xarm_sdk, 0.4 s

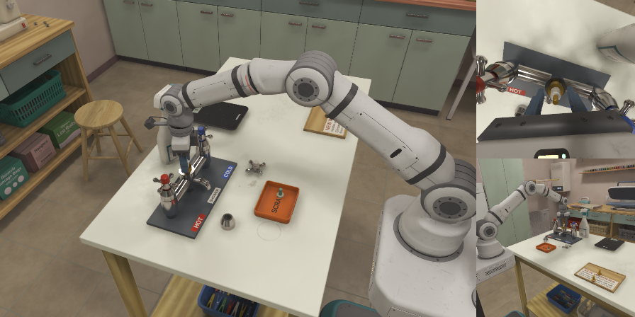R 750 -15 125, 1 0 -100, 38 -92 0, 46. Base. Camera 279 728 900, 28 -70 -66, -93 -36 -1
arm.set_servo_cartesian([749.8, -15.2, 124.5, -180.0, -0.3, 22.4])
arm.set_gripper_position(353)
base.move(0.0, 0.0, 0.0)

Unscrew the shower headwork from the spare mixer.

arm.set_servo_cartesian([750.1, -14.8, 111.6, -180.0, -0.4, 22.4])
